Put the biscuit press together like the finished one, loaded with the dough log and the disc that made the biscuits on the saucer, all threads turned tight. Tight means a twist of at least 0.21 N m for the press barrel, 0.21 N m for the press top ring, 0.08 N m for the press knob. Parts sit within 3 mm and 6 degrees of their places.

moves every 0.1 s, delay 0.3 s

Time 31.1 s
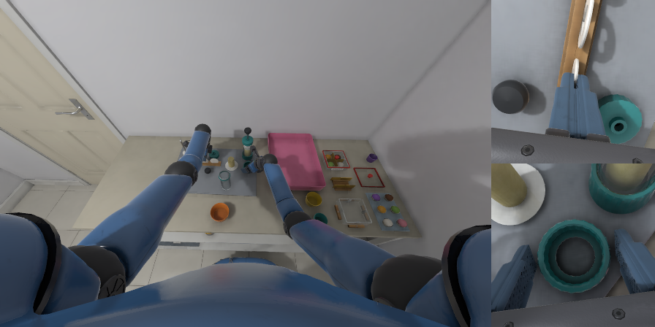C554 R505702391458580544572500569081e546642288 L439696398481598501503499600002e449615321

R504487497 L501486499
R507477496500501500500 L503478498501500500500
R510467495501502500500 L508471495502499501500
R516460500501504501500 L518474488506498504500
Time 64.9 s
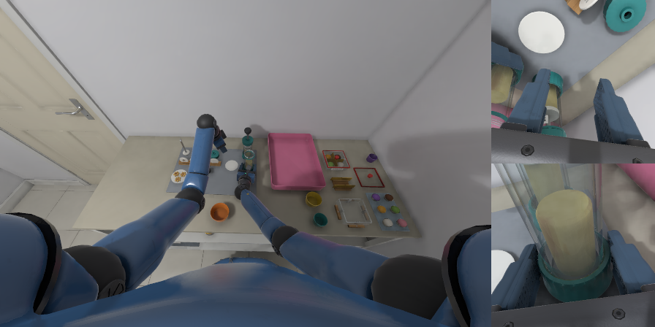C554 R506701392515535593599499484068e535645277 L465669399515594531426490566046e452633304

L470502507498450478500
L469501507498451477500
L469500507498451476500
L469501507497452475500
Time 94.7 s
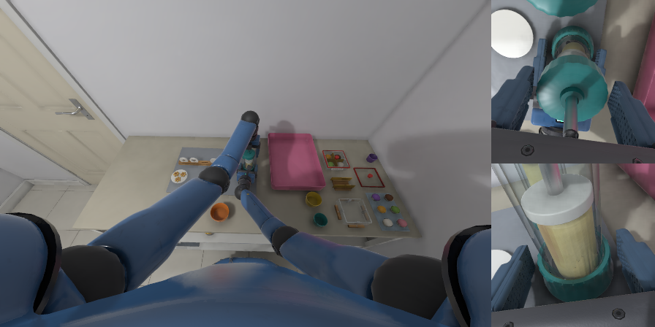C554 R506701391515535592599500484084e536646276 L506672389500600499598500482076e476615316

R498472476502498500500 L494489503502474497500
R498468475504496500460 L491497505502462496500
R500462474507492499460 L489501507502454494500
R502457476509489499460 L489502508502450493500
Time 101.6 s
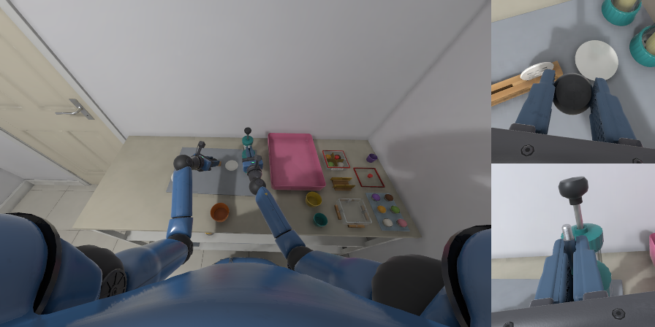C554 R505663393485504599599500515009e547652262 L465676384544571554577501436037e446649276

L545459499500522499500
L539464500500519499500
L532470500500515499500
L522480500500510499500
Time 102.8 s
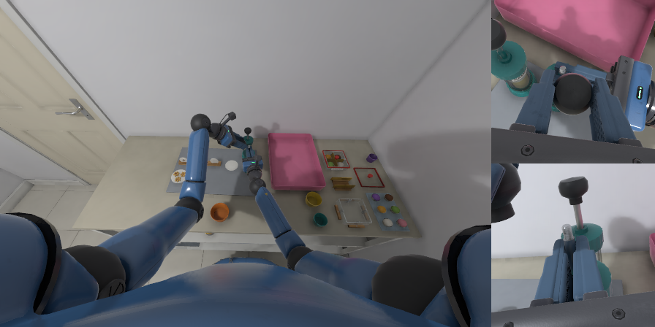C554 R505663393485504599599500515009e547652262 L499645384568570522530501405037e453637299

L519504514
L515506510500499500500
L507508505
L502509501
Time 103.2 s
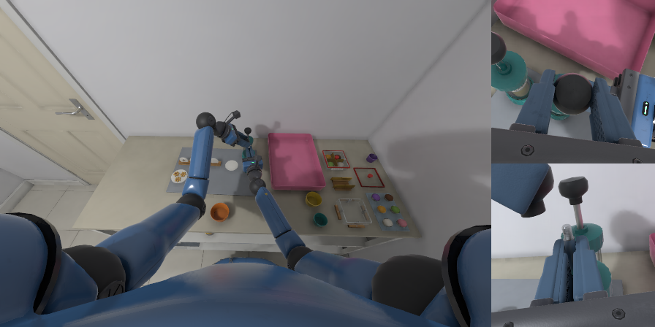C554 R505663393485504599599500515009e547652262 L506647389568570521530500405037e456634303

L500509500
L500507500
L500506500
hold
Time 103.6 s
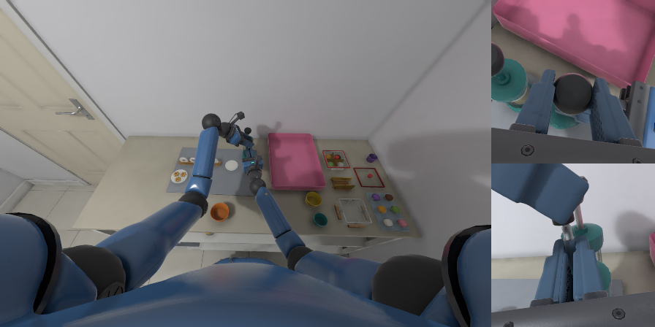C554 R506663393485504599599500515009e547652262 L508651390568570522531500405037e456635302

hold
hold
hold
hold
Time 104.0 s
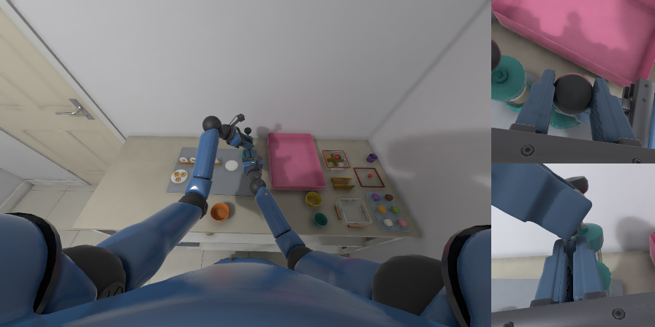C554 R505663393485504599599500515009e547652262 L508652390568570522531500405037e456635302

hold
hold
L499499500500500500513
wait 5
L500500499497498502500
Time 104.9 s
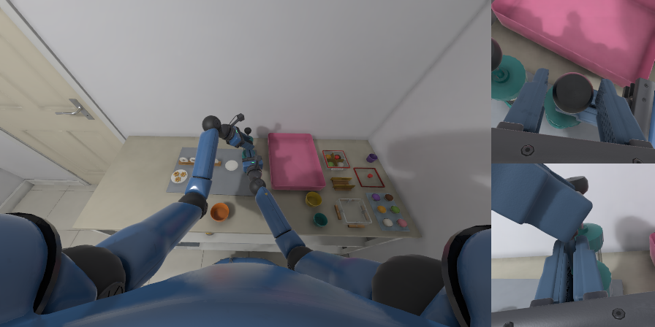C554 R505663393485504599599500515009e547652262 L507652390568570522531500405050e456635302

L500501499492495507500
L500503500486488515500
L499504500479479523500
L498503499476473529500
L497501499478471532500
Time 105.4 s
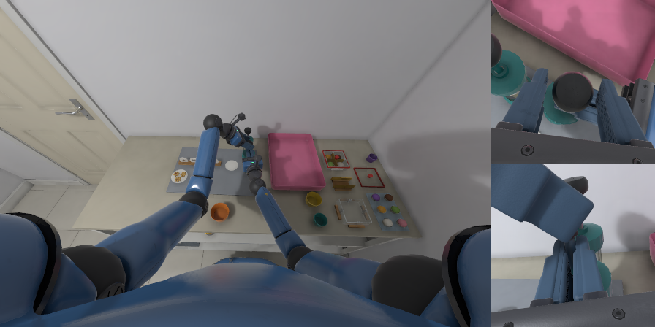C554 R506663393485504599599500515009e547652262 L507653390561577519537495407050e459632305

L497500498483474529500
L497499498490481521500
L498499499496489512460
L499499499499496505460
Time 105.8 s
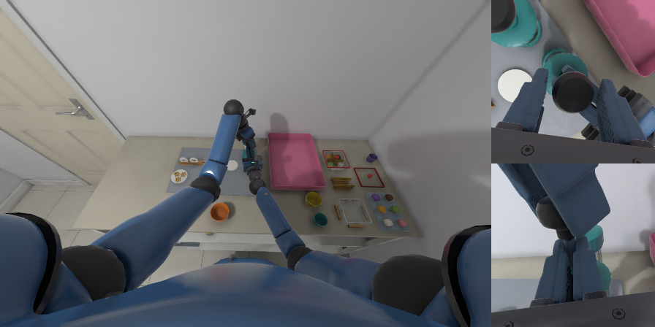C554 R505663393485504599599500515009e547652262 L506654390511599503577493436050e473617315

L499499500500500501460
L500500500500501500460
L500500500500500500490
L500500500500500500490
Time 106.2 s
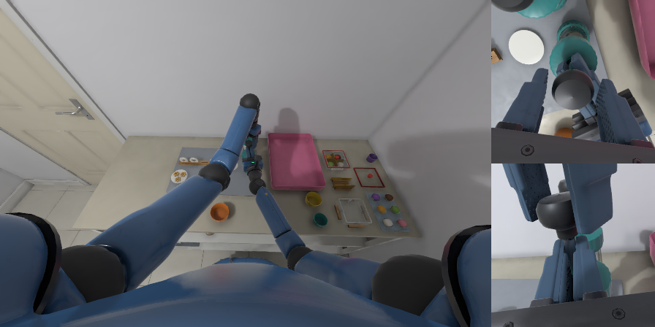C554 R505663393485504599599500515009e547652262 L506653389500600500583500445039e476613317

L500500500500506499490
L500500500500518499500
L500500500500532500500
L500500500500544500500
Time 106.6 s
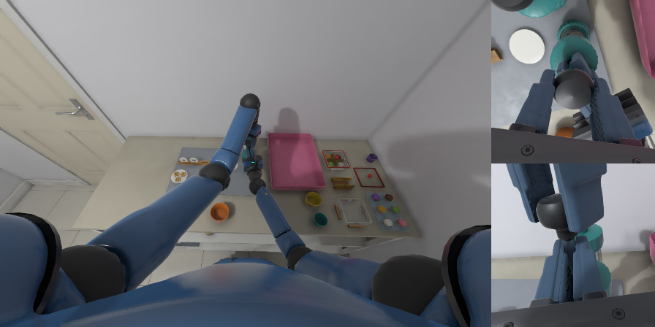C554 R505663393485504599599500515009e547652262 L505654389500600500579500438037e476613317

L500500500500551500500
L500500500500554500500
L500500500500555500500
L500500499500555500500
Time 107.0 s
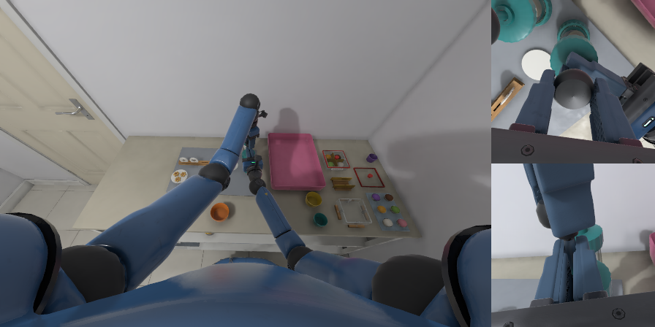C554 R505663393485504599599500515009e547652262 L505654389500600500521500402037e476613317

L500500499500554500500
L500500499500554500500
L500500499500555500500
L500500499500554500500
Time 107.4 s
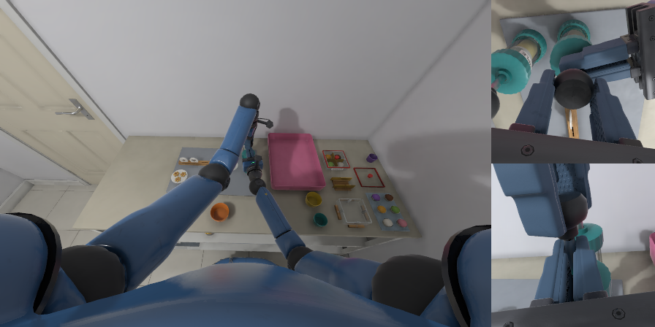C554 R505663393485504599599500515009e547652262 L506654389501600500441500419037e476613317

L500500499500554501500
L500500499500555501500
L499500499500555500500
L499500499500554500500
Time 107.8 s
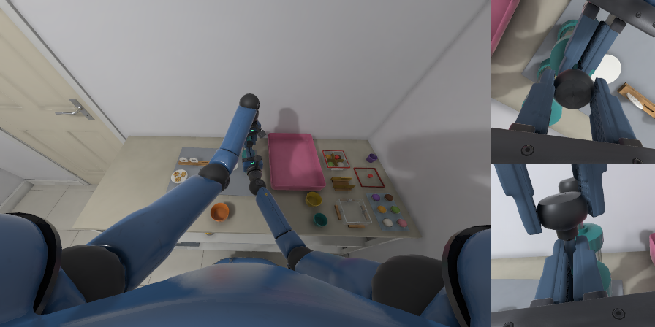C554 R505663393485503599599500515009e547652262 L506654389501600500402501479037e476613317

L499500499500554501500
L499501500501555501500
L499501500501555500500
L499501500501554500500
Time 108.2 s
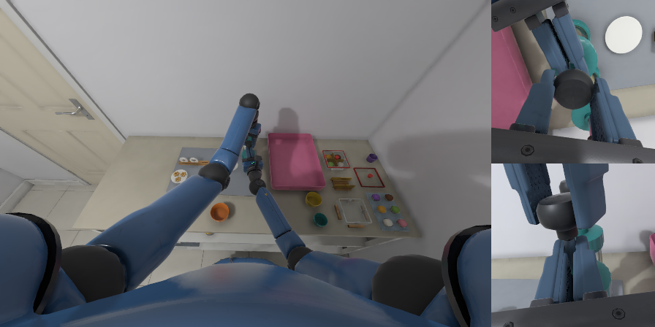C554 R505663393484503599599500516009e547652262 L506654389501600499419501558037e476613317

L499501500501554501500
L499501500501554501500
L499501500501554500500
L499501500501554500500
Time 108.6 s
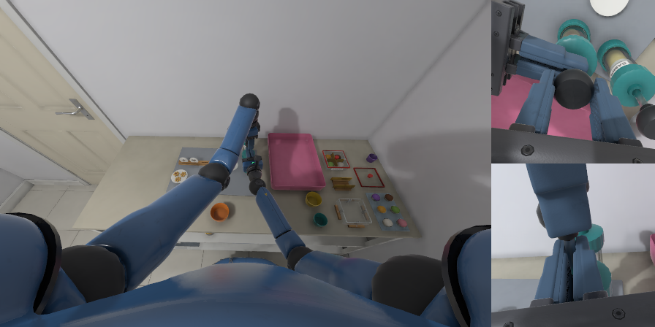C554 R505663393484503599599500516009e547652262 L506654389500600499500501600037e476613317

L499501501501554500500
L499500501501555500500
L499500501501555500500
L500500501501554500500
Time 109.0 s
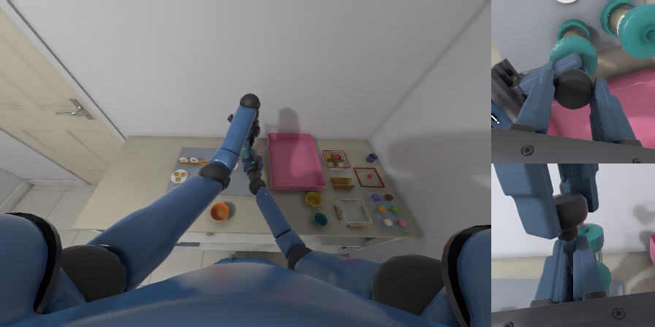C554 R505663393484504599599499516009e547652262 L506654389500600499567500575037e476613318

L500500501501548500500
L500500501501537500500
L500500500500523499500
L500500500500510499500
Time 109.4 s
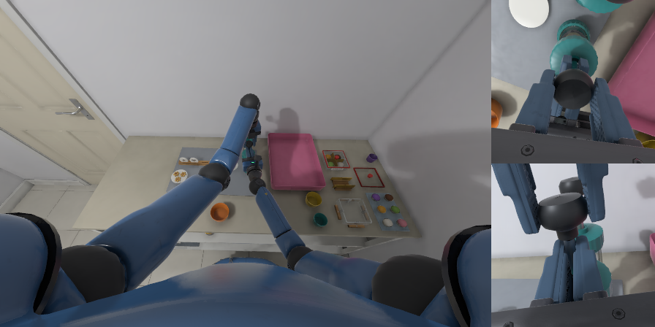C554 R505663393485504599599500515009e547652262 L506654389500600499600500504037e476613317

hold
L500500500500500500500
hold
hold
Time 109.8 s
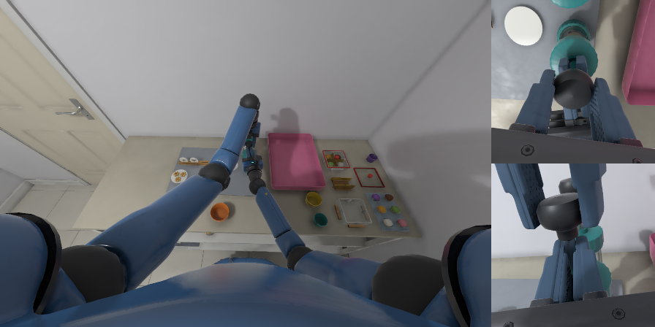C554 R505663393485504599599500515009e547652262 L506654389500600499598500483037e476613317

L500500500500500500513
hold
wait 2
L500500500
hold
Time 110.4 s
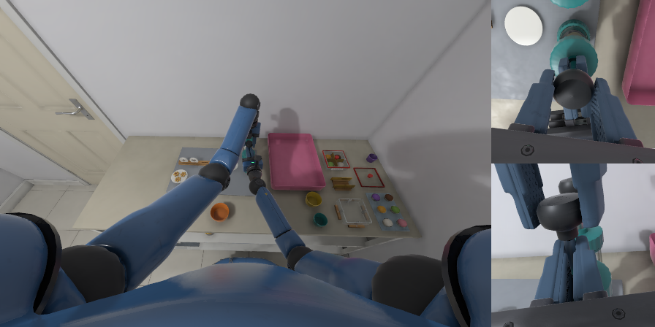C554 R505663393485504599599500515009e547652262 L506654389500600500598500483051e476613317

L500499500500494500500
L500499500500482500500
L500500500500468500500
L500500500500456500500
L500500499500449500500
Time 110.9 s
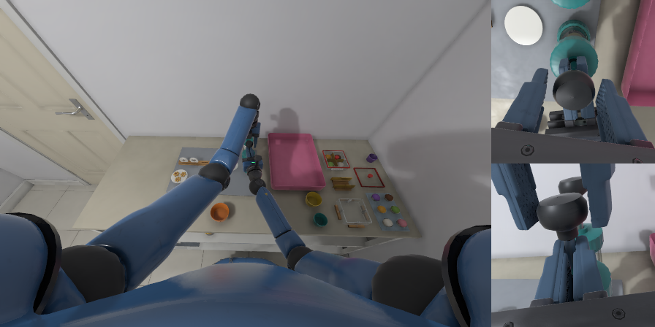C554 R505663393485504599599500515009e547652262 L506654389500600499600500496050e476613317

L500499499500446500500
L500499500500445500500
L500500500500446500500
L500500500500446500500
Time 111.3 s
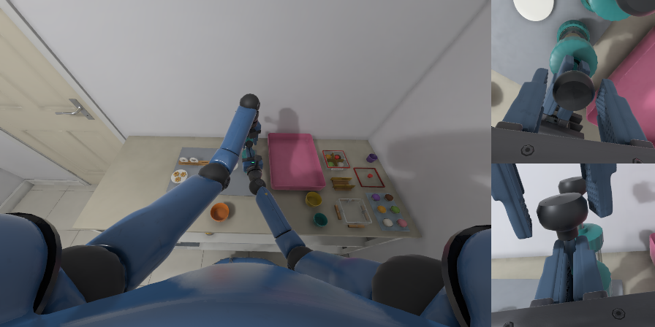C554 R505663393485504599599500515009e547652262 L505654389500600500583500556050e476613317

L500500500500446500500
L500500499499446500500
L500500499499445500500
L500499500500445500500
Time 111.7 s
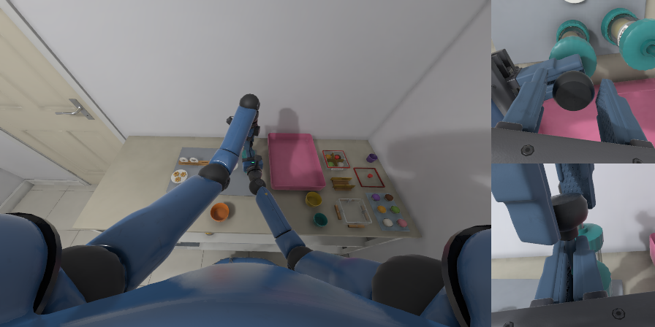C554 R505663393485504599599500515009e547652262 L506654390501600500514500599050e476613317

L500499500500446500500
L500500500500446500500
L500500500499446500500
L500500499499446500500
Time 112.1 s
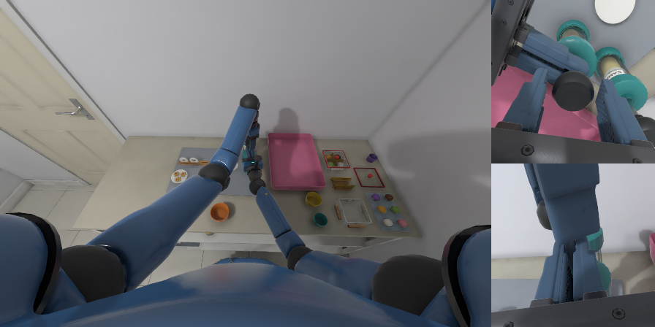C554 R505663393485504599599500515009e547652262 L506654389501600500435500576050e476613317

L500499500500445500500
L500500500500446500500
L500500500500446500500
L500500499500445500500
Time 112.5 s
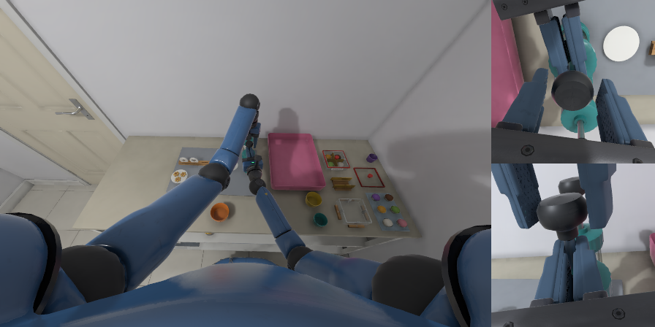C554 R505663393485504599599500515009e547652262 L506654389500600500400500503050e476613317

L500499499500446500500
L500499500500446500500
L500500500500446500500
L500500500499446500500
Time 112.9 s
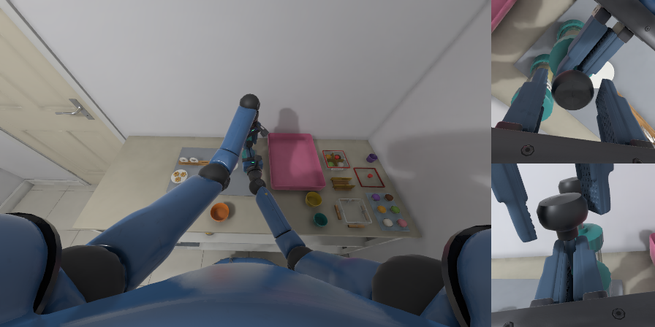C554 R505663393485504599599500515009e547652262 L506654389500600500438500421050e476613317

L500500500499445500500
L500499500500445500500
L500499500500446500500
L500500500500452500500
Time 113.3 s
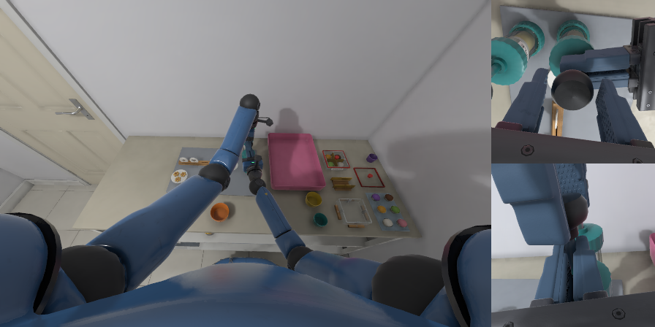C554 R505663393485504599599500515009e547652262 L506654389500600499518499402050e476613317

L500500500500463500500
L500499499500477501460
L500499499500490501460
L500500500500498500460
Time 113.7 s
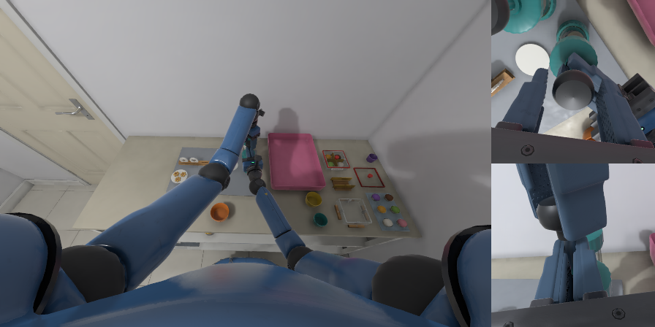C554 R505663393485504599599500515009e547652262 L506654390501600500574499433050e476613317

hold
hold
L500499500500500500460
hold
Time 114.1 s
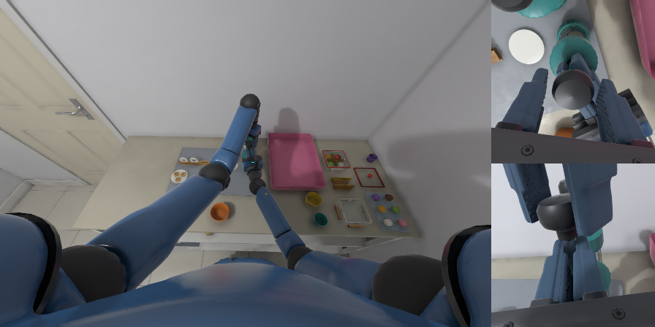C554 R505663393485504599599500515009e547652262 L506654389500600499583500444048e476613317

hold
L500499500501506500500
L500499500501518500500
L500499500500531500500
L500499500500544500500
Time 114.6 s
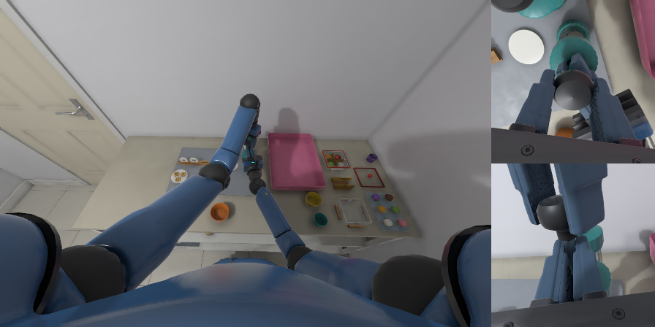C554 R505663393485504599599500515009e547652262 L506654389500600499582500443037e476613317

L500499500500552500500
L500499499500554500500
L500499499500554500500
L500499499500554500500
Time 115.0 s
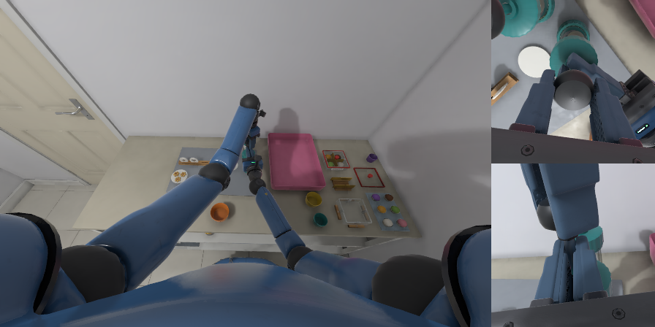C554 R505663393485504599599500515009e547652262 L506654389500600500531500405037e476613317

L500500499500554500500
L500500499500554500500
L500500499500555500500
L499500500500555500500
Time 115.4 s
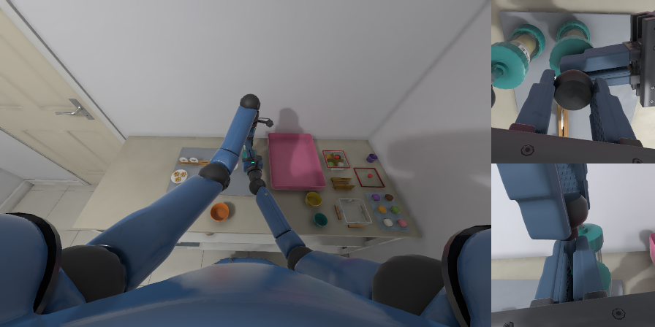C554 R505663393485504599599500515009e547652262 L506654389500600500460500409037e476613317

L499500500500554500500
L499500499500554500500
L500500499500554500500
L500500499500554501500
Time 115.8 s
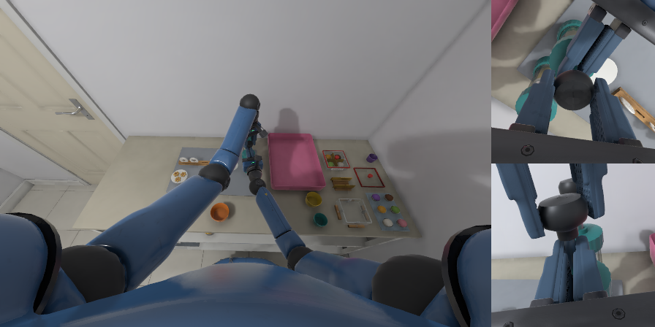C554 R505663393485504599599500515009e547652262 L506654390501600500402501479037e476613317

L500500499500554501500
L499500500500554500500
L499500500500555500500
L499500500501555500500
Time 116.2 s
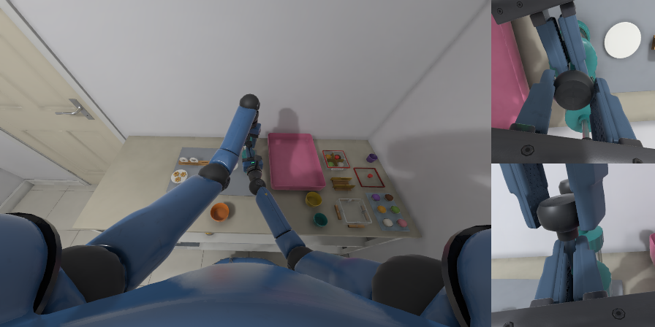C554 R505663393485503599599500515009e547652262 L506654389500600500419501558037e476613317

L499500500501554500500
L499500500501554500500
L499500500501554501500
L499500500501554501500
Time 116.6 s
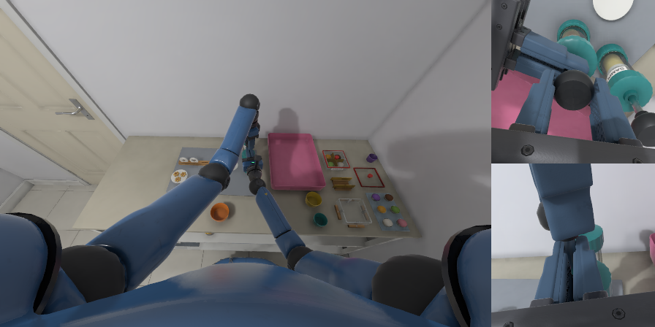C554 R505663393485504599599499516009e547652262 L506654389501600499479501598037e476613317

L499500500501554500500
L499500500501554500500
L500500500501554500500
L500500500500555500500
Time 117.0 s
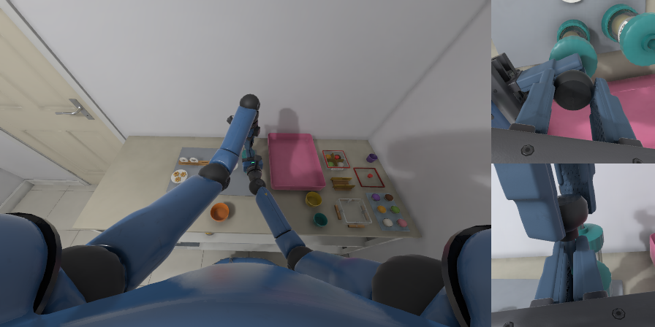C554 R505663393485504599599500516009e547652262 L506654389500600499558500581037e476613317

L500500500500549500500
L500500500501537500500
L500500500501523500500
L500500500500510500500
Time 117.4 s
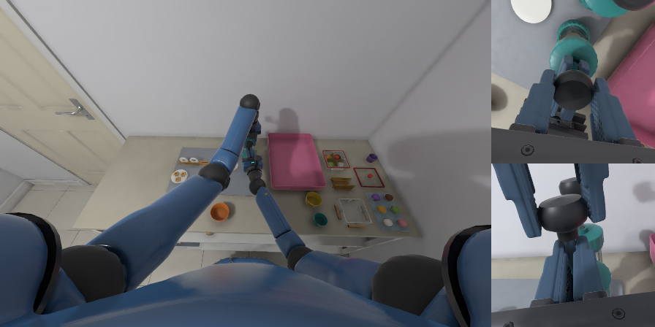C554 R505663393485504599599500515009e547652262 L506654389500600499599500512037e476613317

hold
hold
L500499500500500500513
hold
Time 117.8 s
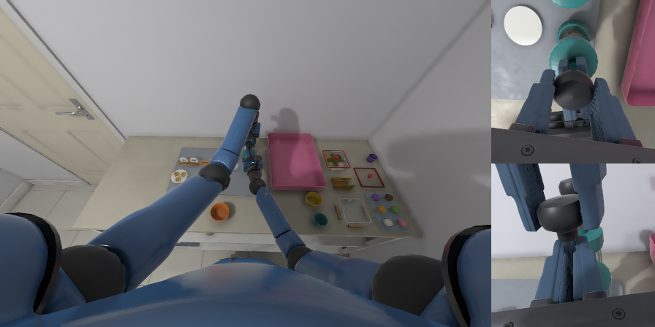C554 R505663393485504599599500515009e547652262 L506654389500600499598500483037e476613317

hold
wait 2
L500500500
L500500500500498500500
L500500500500488500500
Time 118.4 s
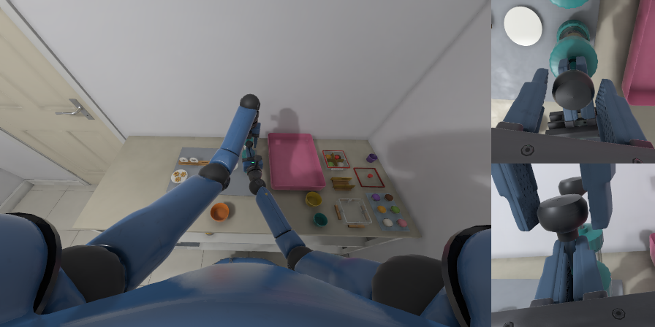C554 R505663393485504599599500515009e547652262 L506654389500600499599500483050e476613317

L500500500500476500500
L500500500500462500500
L500500500500451500500
L500499500500447500500
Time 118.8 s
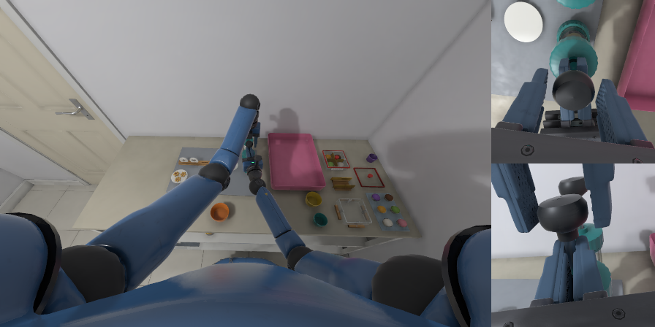C554 R505663393485504599599500515009e547652262 L506654389500600500600500510050e476613317

L500499500500446500500
L500500499500446500500
L500500499500446500500
L500500500499446500500
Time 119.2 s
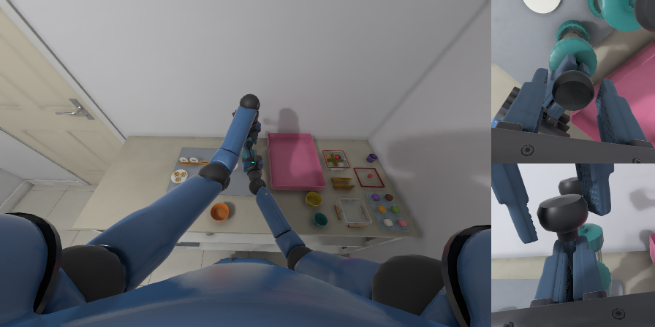C554 R505663393485504599599500515009e547652262 L506654390500600500569500572050e476613317

L500500500499446500500
L500500500500446500500
L500500500500445500500
L500500500500445500500
